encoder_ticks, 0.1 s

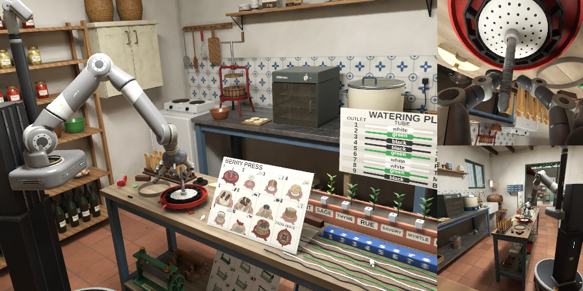R joints -40 44 -30 109 59 59 116, 558 276 142, 1 49 -87, -99 -10 -7, 24, tips 0 -27 175, 30 122 159, 0 20 176, -30 122 159. Torso joints 836. Base. Camera 1025 -1343 799, -16 94 -30, 99 14 -8
1590,2545,1705,3291,2718,2714,3366,24,0,-27,175,30,122,159,0,20,176,-30,122,159,836,0,0,2048

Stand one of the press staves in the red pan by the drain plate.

1562,2562,1711,3189,2541,2785,3369,24,0,-25,176,30,124,157,0,22,178,-30,124,157,836,0,0,2048
